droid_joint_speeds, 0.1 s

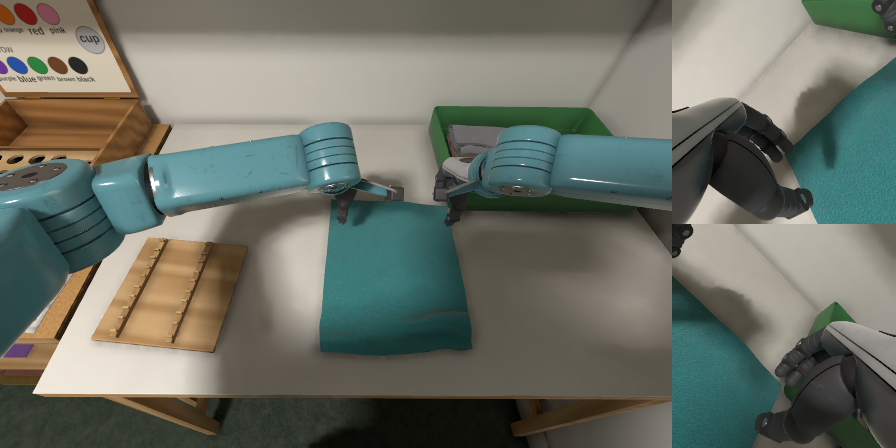R joints 95 47 -103 108 45 -62 76, 558 -201 75, -1 0 -100, 100 1 -1, 43, tips 15 18 124, 21 76 125, 4 76 125. L joints 81 12 -85 89 37 -80 75, 562 -14 75, -1 0 -100, -100 7 1, 43, tips 15 -18 124, 21 -76 125, 4 -76 125. Torso joints 253. Base. Head 0 52. Camera 166 0 521, 62 0 -78, 0 -100 0

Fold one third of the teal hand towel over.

[-0.16, -0.26, 0.03, -0.53, -0.01, 0.13, -0.02, 0.55, 0.000, 0.000, 0.000, 0.000, 0.000, 0.000, 0.000, 0.000, 0.000, -0.06, -0.20, 0.02, -0.68, 0.00, 0.40, -0.30, 0.55, 0.000, 0.000, 0.000, 0.000, 0.000, 0.000, 0.000, 0.000, 0.000, 0.000, 0.000, 0.000, 0.00, 0.00, 0.00]
